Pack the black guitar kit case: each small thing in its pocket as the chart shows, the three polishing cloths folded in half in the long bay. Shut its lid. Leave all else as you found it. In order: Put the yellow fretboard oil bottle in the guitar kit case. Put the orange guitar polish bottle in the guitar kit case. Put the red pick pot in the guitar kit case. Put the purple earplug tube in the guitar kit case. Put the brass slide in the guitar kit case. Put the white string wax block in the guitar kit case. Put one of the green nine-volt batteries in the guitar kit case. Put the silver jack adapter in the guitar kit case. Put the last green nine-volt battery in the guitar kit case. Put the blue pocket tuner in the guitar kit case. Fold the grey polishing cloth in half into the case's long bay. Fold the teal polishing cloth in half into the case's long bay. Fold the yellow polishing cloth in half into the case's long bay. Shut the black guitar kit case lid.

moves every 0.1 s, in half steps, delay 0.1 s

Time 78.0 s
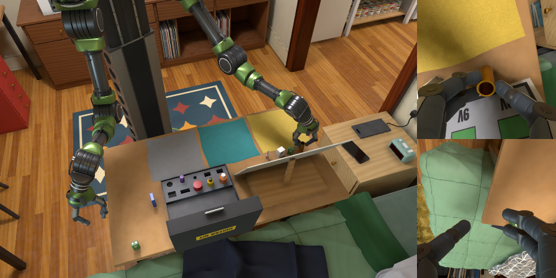C551 R386764377517595474583500556041t500470646i512529647m488529647e383736487 L599784473500600500599500484015t500518645i512486646m488485646e517710537

Li500504499
hold
Lm500505498
hold
Lt500495498
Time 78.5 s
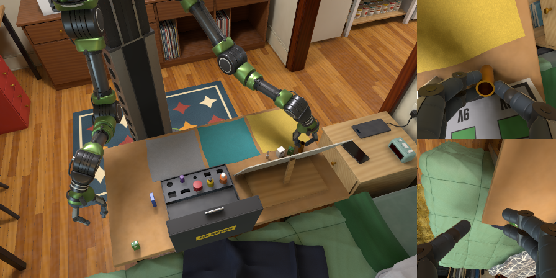C551 R386764377517595474583500556041t500470646i512529647m488529647e383736487 L599784473500600500599500484015t500517645i512485646m488485646e517710537

Lt500494498
L494494507i500505498
L495480509
L495460509m500505498
L496434510
